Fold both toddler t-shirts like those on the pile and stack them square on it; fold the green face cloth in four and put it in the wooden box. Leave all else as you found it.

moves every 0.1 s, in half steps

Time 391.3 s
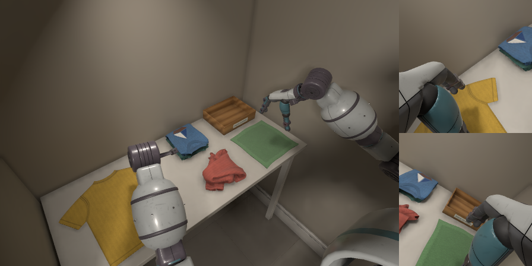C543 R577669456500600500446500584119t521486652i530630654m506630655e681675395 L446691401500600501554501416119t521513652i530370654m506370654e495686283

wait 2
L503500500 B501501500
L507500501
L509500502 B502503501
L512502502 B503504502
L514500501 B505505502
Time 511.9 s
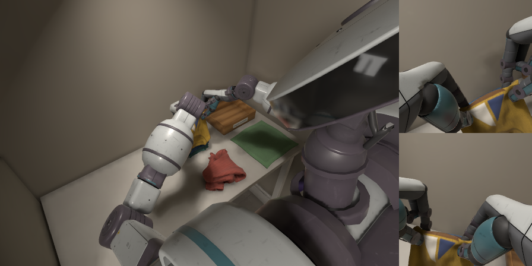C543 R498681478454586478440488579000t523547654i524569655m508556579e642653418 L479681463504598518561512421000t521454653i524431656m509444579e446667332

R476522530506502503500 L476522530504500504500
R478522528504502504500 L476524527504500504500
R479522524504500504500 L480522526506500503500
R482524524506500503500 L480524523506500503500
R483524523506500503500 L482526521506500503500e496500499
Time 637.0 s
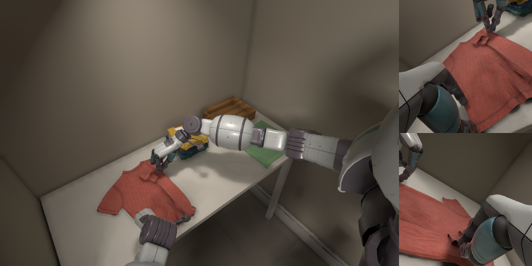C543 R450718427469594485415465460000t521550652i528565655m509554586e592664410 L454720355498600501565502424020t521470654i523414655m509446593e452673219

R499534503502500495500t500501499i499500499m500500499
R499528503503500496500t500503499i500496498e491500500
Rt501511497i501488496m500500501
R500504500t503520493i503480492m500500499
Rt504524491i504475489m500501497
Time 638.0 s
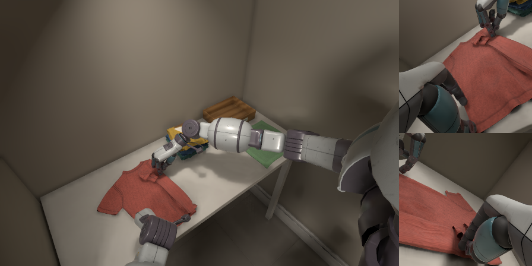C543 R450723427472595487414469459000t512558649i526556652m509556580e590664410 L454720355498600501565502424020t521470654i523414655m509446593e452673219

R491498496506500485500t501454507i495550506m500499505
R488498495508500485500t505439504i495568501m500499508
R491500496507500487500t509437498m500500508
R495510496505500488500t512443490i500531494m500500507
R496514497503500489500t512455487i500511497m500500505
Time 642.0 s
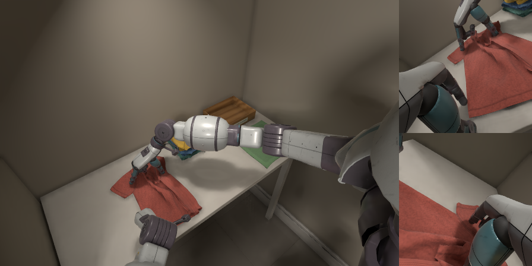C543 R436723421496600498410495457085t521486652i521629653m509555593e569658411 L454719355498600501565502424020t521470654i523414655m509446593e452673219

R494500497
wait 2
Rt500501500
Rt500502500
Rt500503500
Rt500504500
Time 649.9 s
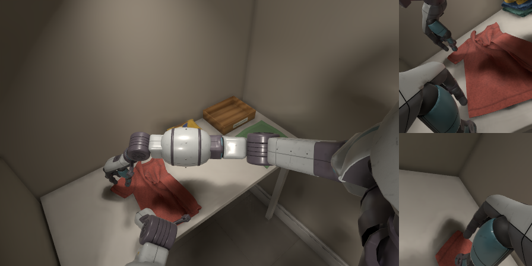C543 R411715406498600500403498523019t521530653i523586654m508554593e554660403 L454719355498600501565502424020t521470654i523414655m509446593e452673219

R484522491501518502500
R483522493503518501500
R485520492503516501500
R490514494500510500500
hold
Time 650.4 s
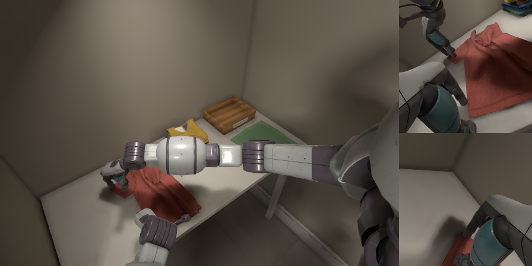C543 R408719405498600500406498535020t522530653i523586654m509554593e550664398 L454720355498600501565502424020t521470654i523414655m509446593e452673219

hold
hold
hold
hold
R500510500
R500520500
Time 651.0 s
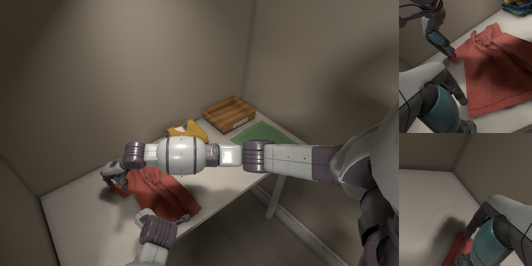C543 R408719405497600500406497535020t522530653i523586654m509554593e550664398 L454719355498600502565502424020t521470654i523414655m509446593e452673219

R500528500
R501524502
R501514502
hold
hold
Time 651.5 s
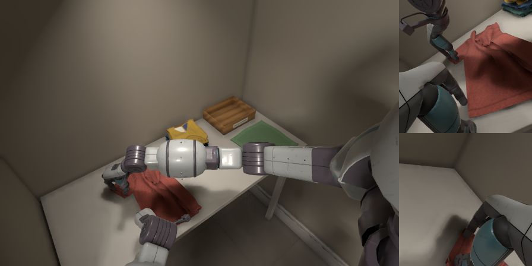C543 R408724405497600500406498535020t522530653i523586654m509554593e550665397 L454719355498600502565502424020t521470654i523414655m509446593e452673219

hold
Rt500501500
Rt500505500i500496500
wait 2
Rt499503500i500496500
Rt499503500
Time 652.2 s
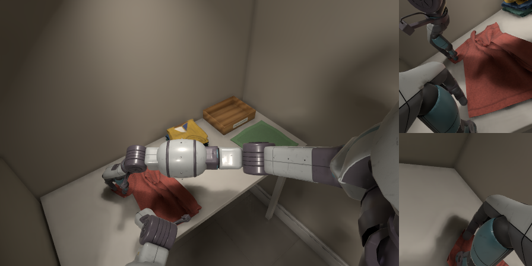C543 R408724405498600500406498535013t522535653i523582655m509554593e550665397 L454719355498600501565502424020t521470654i523414655m509446593e452673219

Rt500503500i501496500
Rt500503500i500496500
Rt500504500i500496500
Ri500496500
Rt500504500i500496500
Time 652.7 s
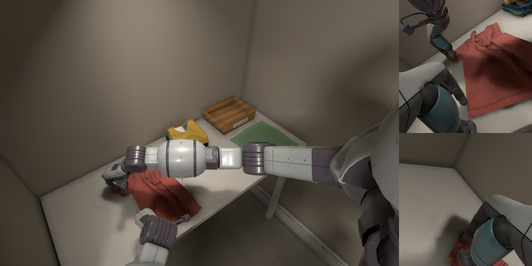C543 R408724405497600500406498535005t521539653i524575655m509554593e550665397 L454719355498600502565502424020t521470654i523414655m509446593e452673219

Rt500504500i500496500
Rt500504500i500496500
Rt500504500i501495500
Rt500504500i501495500
Rt500504500i501495500
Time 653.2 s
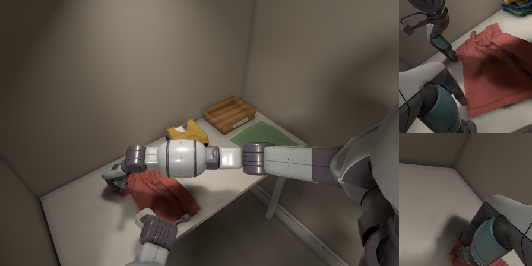C543 R408724405497600500406498535000t521544653i525569655m509554593e550665397 L454719355498600502565502424020t521470654i523414655m509446593e452673219

Rt500505500i500495500
Rt500505500i500495500
Rt500505500i501494499
Rt500506499i501494498
Ri501492498
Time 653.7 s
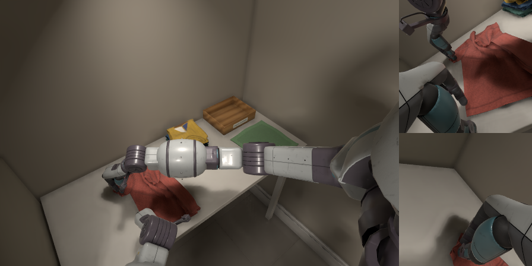C543 R408724405497600500406497535000t521547654i525566656m509554593e550665397 L454719355498600502565502424020t521470654i523414655m509446593e452673219

Rt502516495i503483494m500500497
Rt503524490i505474489m500499496
Rt503527489i505472488
Rm500500496
Rm500500496
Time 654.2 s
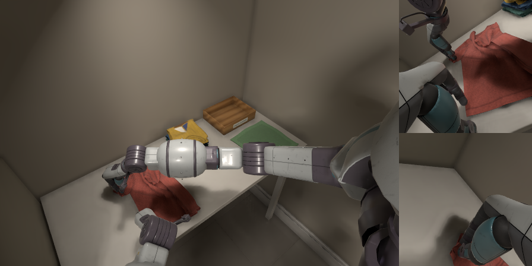C543 R408724405497600500406498535000t521547654i525565655m509554588e550665397 L454719355498600501565502424020t521470654i523414655m509446593e452673219

Rm500500496
Ri505473488m500500496
Rm500500496
Rm500500496
Rm500500496
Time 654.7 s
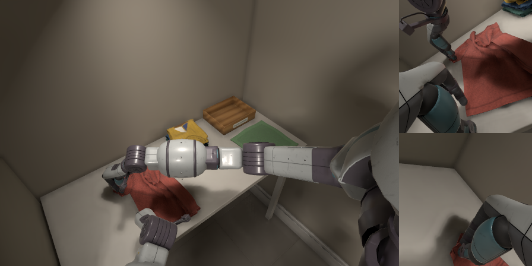C543 R408724405497600500406497535000t521547654i525565655m509554581e550665397 L454719355498600502565502424020t521470654i523414655m509446593e452673219

Rm500501497
hold
Rm500502499
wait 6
R495494491500498500500
R490488482500496500500
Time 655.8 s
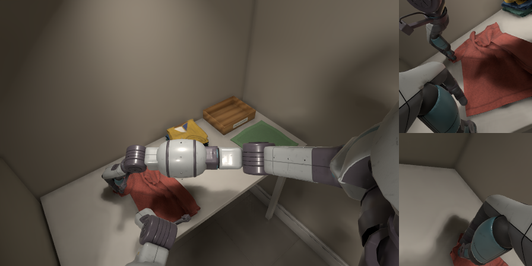C543 R408723404498600500406498534000t521547654i525565655m509556579e550665397 L454720355498600501565502424020t521470654i523414655m509446593e452673219

R485486476500494500500
R487490475500492500500
R487494473500492500500
R489498472500492500500
R487498473500492500500e490494499
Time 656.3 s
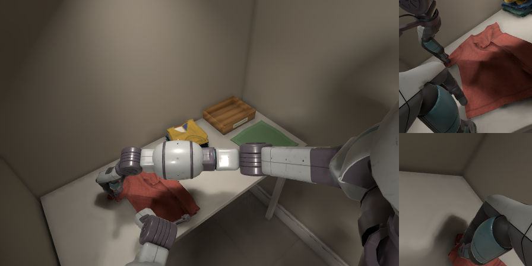C543 R405721398498600500404498529000t521547654i525565655m509556579e547665395 L454719355498600501565502424020t521470654i523414655m509446593e452673219

R489498472500490500500
R489498472500490500500
R489500472500490500500
R490500473500492500500
R492500473500490500500
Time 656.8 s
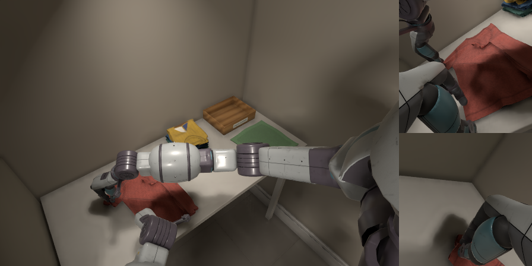C543 R402721391497600501402497521000t521547654i525565655m509556579e544664395 L454719355498600501565502424020t521470654i523414655m509446593e452673219

R493500470498490501500
R491500471498490501500
R491500471500490500500
R493500474500490500500
R498500483
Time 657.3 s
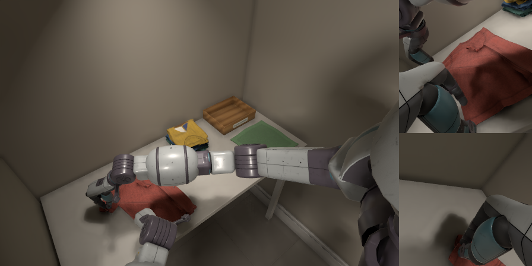C543 R400721384497600500401497512000t521547654i525565655m509556579e542664393 L454719355498600501565502424020t521470654i523414655m509446593e452673219

hold
hold
R500500500
hold
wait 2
L490502503500498500500t500497500i500501500
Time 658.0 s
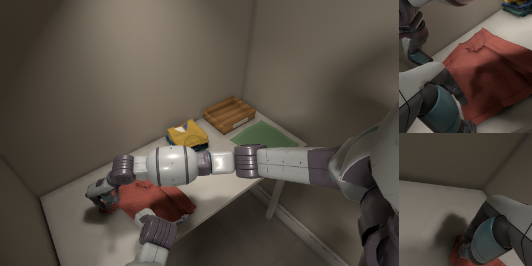C543 R400721383497600500401497511000t521547654i525565655m509556579e542664393 L454719355498600502565502424020t521470654i523414655m509446593e452673219

L481504508t500495499i500502499
L478506510500498500500t500492499i500506499m500500498
L483508507t500499500i499500500m500500501
L488510504t500498500i500502500m500500499
R500500500 L495512503500498500500t500503500i500499500m500500501
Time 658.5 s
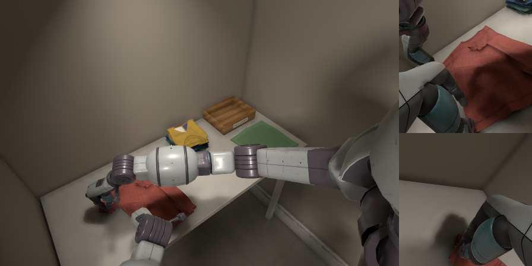C543 R400721383497600500401497511000t521547654i525565655m509556579e542664393 L450721357498600501566502425013t521465653i523416655m509446593e452673221

L498514501
L500518500
hold
L502506499t500498500i500501500
Lt500494499i500504499m500500497
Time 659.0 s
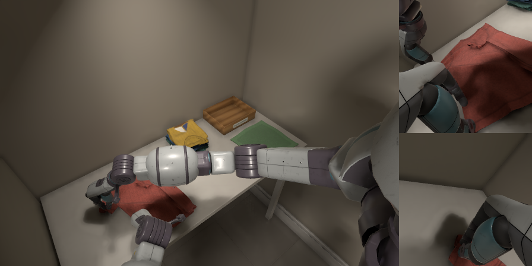C543 R400721383497600500401497511000t521547654i525565655m509556579e542664393 L449724357498600501566502425015t521466653i523416654m509446593e453674221

Lt501491498i501508498m500501496
Li501506499
L498502501t501491498i501508498m500500496
Lt501485496i502514496m500500496
L497500504t501484495i502516495m500500496
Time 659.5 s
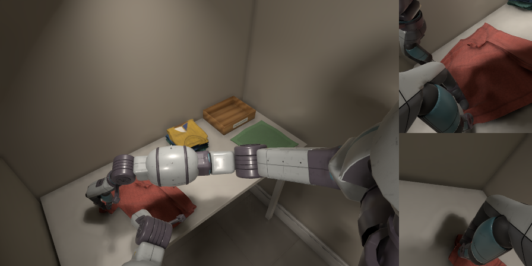C543 R400721383497600500401497511000t521547654i525565655m509556579e542664393 L449724357498600501566502425000t523453650i525428651m509446587e453674221

L497500504t501487496i502513496m500500496
L497500504t501488496m500500496e494494501
L496500502t501487496i502512496m500500496
L496500502t501486496i502513496m500499497
L497500504t501486495i502514495m500499498
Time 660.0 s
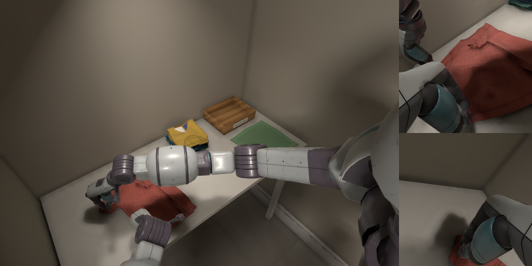C543 R400721383497600500401497512000t521547654i525565655m509556579e542664393 L449724358498600501566502425000t523450650i525430652m509446581e452673221

L497500504t501485495i503515495m500499498
L497500504i503516494m500499498
Lt501484494m500499499
L497500504i502517494
hold
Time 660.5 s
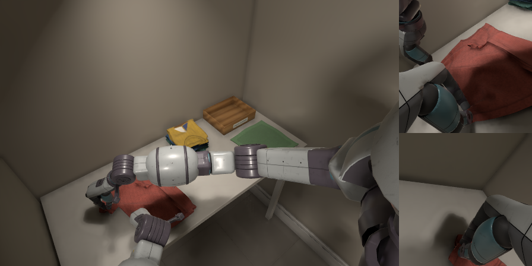C543 R400721383497600500401497511000t521547654i525565655m509556579e542664393 L448724358498600501566502425000t523450651i525430653m509444578e452673222

Lt501483494
Li503517493
Lt501482493
Li503518493
hold
hold
Lt501481493
hold
hold
L500502500
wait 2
R507478510494502506500 L504494503497500506500
R516458516488506511500 L507486505493500513500
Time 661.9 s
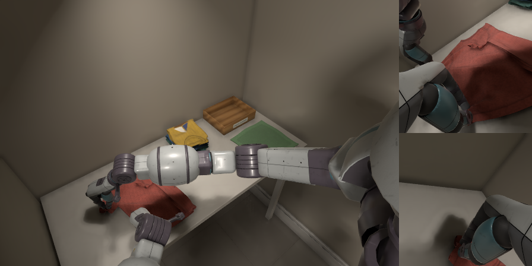C543 R401719384495600498401495513000t521547654i525565655m509556579e543665393 L448724359496600500566503425000t523450652i525431653m509444579e452673223

R523446526484508516500 L511478508492502515500i503519492
R525452525484508516500 L509478509491502516500
R526458527483508514500 L508484507491500516500
R525462525483508514500e549502523 L511488508491500516500
R529470528483508514500 L512488509491500516500
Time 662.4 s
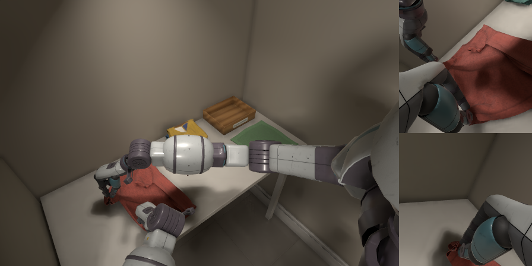C543 R406707390482597484403485521000t521547654i525564655m509556579e556666399 L450719360482598493565507424000t523450652i525431653m509444579e452674229

R531478531483508514500 L511488512491502516500
R534482534481508515500 L515492515491502516500
R534484534482508512500 L514494513491502516500
R522490524489506508500 L511496508
R507496510495502503500
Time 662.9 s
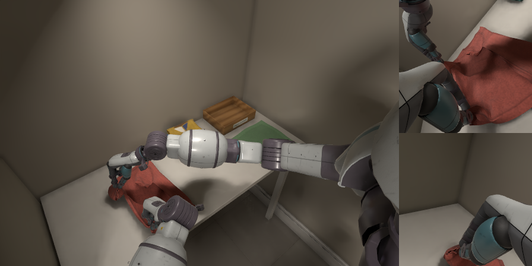C543 R413703396471592473407479529000t519548654i525562654m509556579e568668403 L453717363471595487563509423000t523450652i525430653m509444579e452674237

L499502498498500501500
L499502498
hold
hold
hold
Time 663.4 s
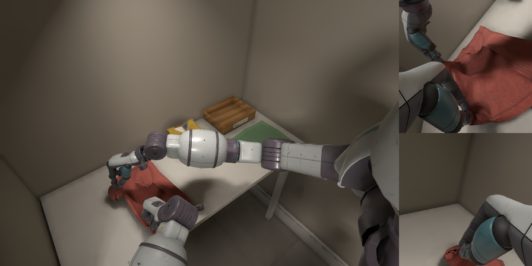C543 R413703396471592473407479529000t519548654i525562654m509556579e568668403 L453717363470595487563509423000t523450652i525430653m509444579e452674238

L500498500
hold
hold
L501500502
hold
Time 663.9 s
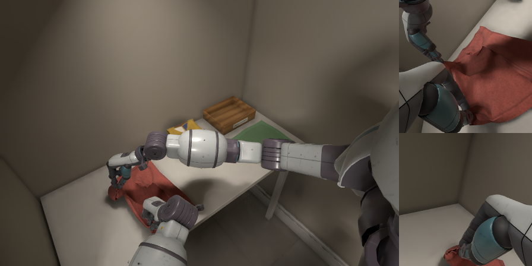C543 R413703396471592473407479529000t519548654i525562654m509556579e568668403 L453717363470595487563509423000t523450652i525430653m509444579e452674238

hold
hold
R515494515492504507500 L507500505497500506500
R532490530485508510500 L516498512493502513500e501496531
R544490544480510513500 L521496518491502516500
R544490544480510513500 L520494521492502518500
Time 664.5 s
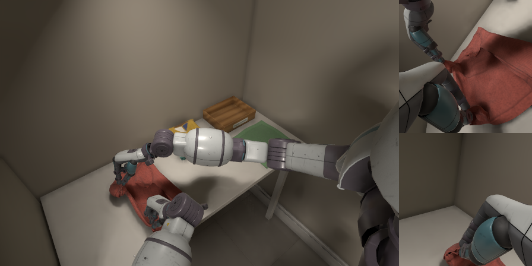C543 R417701401465588467409477535000t519548654i525562654m509556579e575668404 L455716364464592484562511422000t523450652i525430653m509444579e453673243

R540498540480508513500 L520500516491502516500
R536502537482508512500t506527490 L517500514491502516500
R533506536481508510500 L514500513490502515500
R535512536481508510500 L515504515492502514500
R534520534481508508500 L517508514491502512500
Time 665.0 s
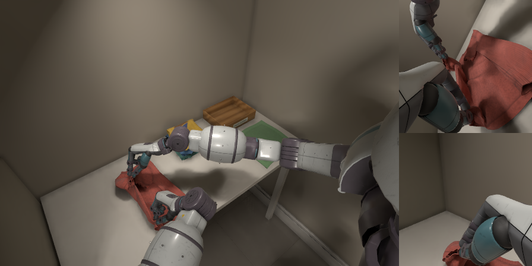C543 R426701410454577456415475545000t518548654i525562654m509556579e587670404 L458716368452585477559512420000t523450652i525430653m509444579e455674252

R534526534481506508500 L517508514491502514500
R532530533482506510500 L514508513490504515500
R533536532482506510500 L514512513490502515500e506496533
R532542530481508508500 L514514513491502512500
R532544533481508508500 L514514513491502512500
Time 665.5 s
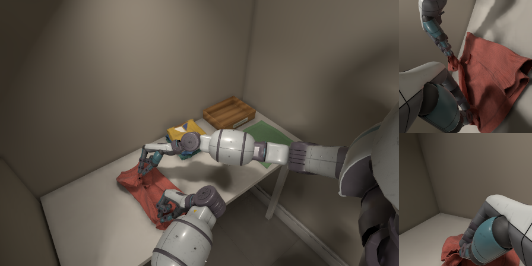C543 R434709418446566448419476554000t518548654i525562654m509556579e595673402 L462718371442576472556513418000t523450652i525430653m509444579e458674261

R530552529482506510500 L513518511491502512500
R529552528484506509500 L513516511492502511500
R518536517489504506500 L508510507495502507500
hold
L500500500
